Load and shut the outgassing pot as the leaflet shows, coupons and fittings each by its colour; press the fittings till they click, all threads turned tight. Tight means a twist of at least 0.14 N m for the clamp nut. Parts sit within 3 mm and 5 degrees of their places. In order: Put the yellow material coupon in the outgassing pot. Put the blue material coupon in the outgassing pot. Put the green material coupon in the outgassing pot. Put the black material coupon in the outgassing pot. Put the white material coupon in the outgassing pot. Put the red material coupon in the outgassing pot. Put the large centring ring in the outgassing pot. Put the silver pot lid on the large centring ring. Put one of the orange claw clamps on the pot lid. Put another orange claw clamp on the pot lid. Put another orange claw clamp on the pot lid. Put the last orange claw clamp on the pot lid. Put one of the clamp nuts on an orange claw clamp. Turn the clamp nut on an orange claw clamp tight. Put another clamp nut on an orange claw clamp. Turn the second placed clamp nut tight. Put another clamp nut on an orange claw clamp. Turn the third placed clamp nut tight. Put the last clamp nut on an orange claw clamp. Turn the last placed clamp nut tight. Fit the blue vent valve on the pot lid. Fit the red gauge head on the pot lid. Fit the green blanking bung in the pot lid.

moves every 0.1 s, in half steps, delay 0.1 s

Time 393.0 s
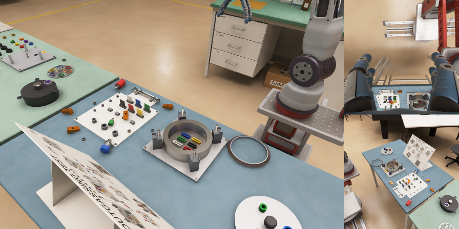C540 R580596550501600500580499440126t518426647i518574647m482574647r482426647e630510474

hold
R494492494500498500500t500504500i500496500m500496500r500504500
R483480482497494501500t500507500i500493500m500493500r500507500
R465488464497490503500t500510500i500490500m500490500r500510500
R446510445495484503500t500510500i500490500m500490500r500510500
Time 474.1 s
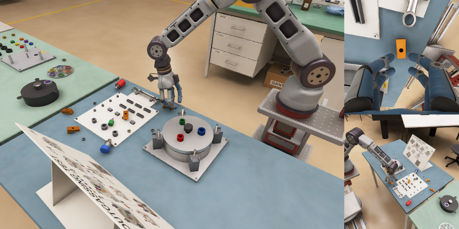C540 R506660455526596489540500592030t518477646i518523646m482523646r482477646e564541460

R500514500
R500510500
R500506500
hold
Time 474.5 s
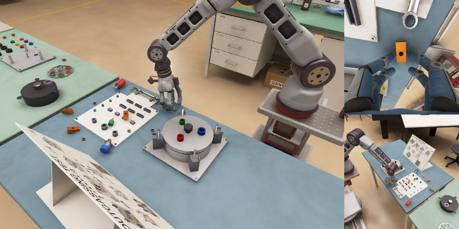C540 R506663455526596489540500592030t518477646i518523646m482523646r482477646e563543460

hold
Rt500501500i500499500m500499500r500501500
Rt500504500i500495500m500495500r500504500
hold
Rt500504500i500495500m500495500r500504500
Rt500504500i500495500m500495500r500504500
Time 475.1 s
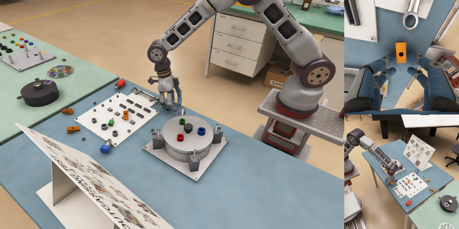C540 R506663455526596489540500592023t518480646i518520647m482520646r482479646e562543460

Rt500504500i500495500m500495500r500504500
Rt500504500i500495500m500495500r500504500
Rt500499500i500500499m500495500r500504500
Ri500500499m500495500r500504500
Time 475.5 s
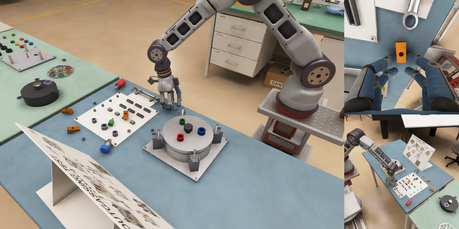C540 R506663455526596489540500592017t518483647i518517647m482514646r482484646e562543460

Rm500495500r500504500
Rm500495500r500504500
Rm500495500r500505500
Rm500495500r500505500
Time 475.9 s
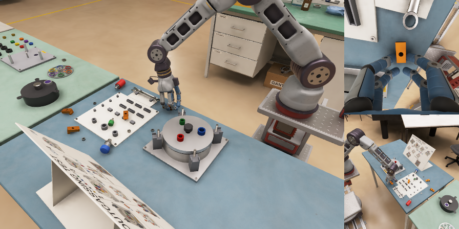C540 R506663455526596489540500592019t518482647i518517646m482509647r482488646e562543460

Rr500505500
Rr500505500
Rt500506498i500492497m500491496r500508496
Rt500513495i500483493m500482490r500516491
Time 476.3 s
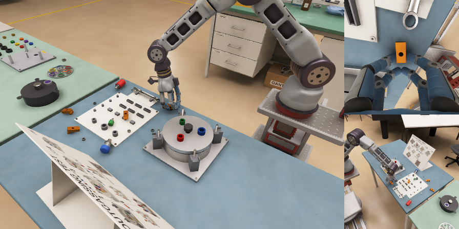C540 R506663455526596489540500592019t518482647i518517646m482506647r482492647e562543460

Rt500517493i500476489m500475485r500523486
hold
Rt500516493
hold
